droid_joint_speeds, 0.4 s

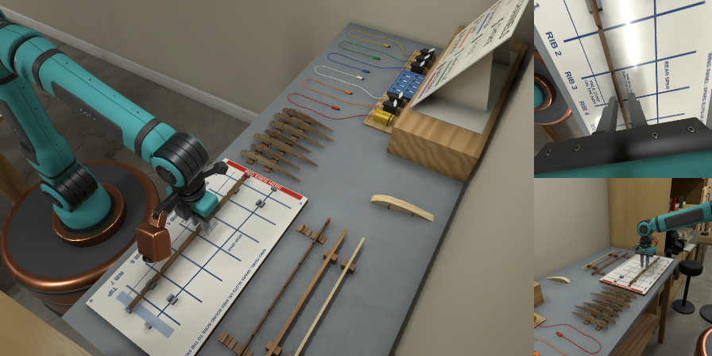R joints 16 3 106 0 71 93, 644 -170 52, 0 0 -100, 95 -32 0, 20. Camera 953 -602 823, -19 60 -77, 97 26 -4

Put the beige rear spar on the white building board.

[0.02, 0.35, -0.47, 0.00, 0.12, -0.02, 0.82]
